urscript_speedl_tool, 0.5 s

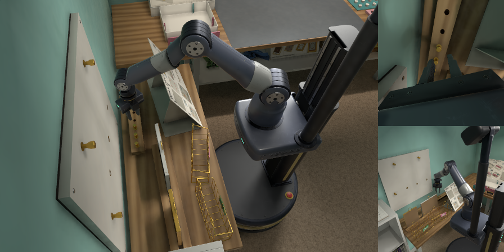R -251 1003 775, 0 100 0, 75 0 67, 32. Base. Camera 1136, 0 81 58, 100 0 0

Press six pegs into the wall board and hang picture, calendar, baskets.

speedl(in_tool([0.009, -0.006, 0.070, -0.01, -0.01, 0.00]), a=5)
rq_move(181)
set_base([0.000, 0.000, 0.000])
